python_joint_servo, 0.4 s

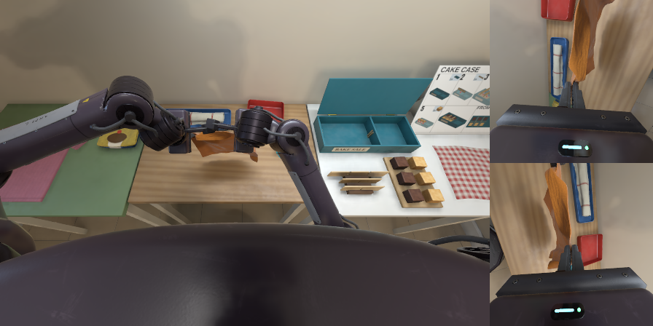R joints 12 1 -29 115 -50 -89 -10, 482 21 272, 55 19 -81, 83 -6 55, 2. L joints 64 54 -72 126 -79 -47 61, 482 174 272, 58 0 -81, -81 0 -58, 2. Torso joints 865. Base. Head 0 62. Camera 119 2 757, 47 0 -88, 0 -100 0
right.servo_j([0.208, 0.023, -0.501, 2.010, -0.873, -1.561, -0.168])
right.gripper.move(0.002)
left.servo_j([1.118, 0.946, -1.253, 2.199, -1.380, -0.818, 1.063])
left.gripper.move(0.002)
torso.move(0.865)
base.move(0.000, 0.000, 0.000)
head.move(0.000, 1.082)

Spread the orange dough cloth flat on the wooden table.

right.servo_j([0.039, 0.074, -0.523, 2.152, -0.890, -1.591, -0.137])
right.gripper.move(0.005)
left.servo_j([1.279, 0.936, -1.537, 2.337, -1.402, -0.828, 1.315])
left.gripper.move(0.006)
torso.move(0.866)
head.move(-0.001, 1.081)
